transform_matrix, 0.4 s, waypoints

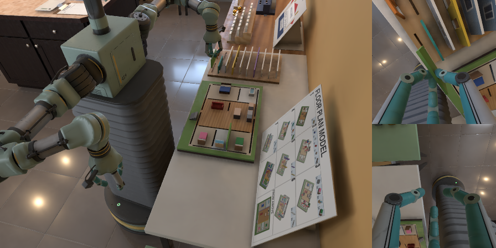R 280 -431 210, 0 0 -100, -91 42 0, 44, tips 0 -30 147, 26 15 147, -26 15 147. L 300 495 130, 4 1 -100, 99 9 4, 1, tips 0 10 145, 5 -6 143, -5 -6 143. Base. Camera 727 -774 928, -32 64 -70, 92 38 -8
right matrix: -0.419 -0.908 -0.004 0.280 -0.908 0.419 0.001 -0.431 0.000 0.004 -1.000 0.210; gripper: 0.044; thumb: 0.000 -0.030 0.147; index: 0.026 0.015 0.147; middle: -0.026 0.015 0.147
left matrix: -0.093 0.995 0.041 0.300 0.996 0.093 0.006 0.495 0.002 0.041 -0.999 0.130; gripper: 0.001; thumb: 0.000 0.010 0.145; index: 0.005 -0.006 0.143; middle: -0.005 -0.006 0.143
base: 0.000 0.000 0.000

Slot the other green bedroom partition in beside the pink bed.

right matrix: -0.419 -0.908 -0.004 0.280 -0.908 0.419 0.002 -0.431 0.000 0.004 -1.000 0.210; index: 0.025 0.015 0.147
left matrix: -0.102 0.994 0.035 0.350 0.995 0.101 0.017 0.346 0.013 0.037 -0.999 0.135; gripper: 0.022; thumb: 0.000 -0.014 0.129; index: -0.018 0.011 0.121; middle: 0.019 0.010 0.122
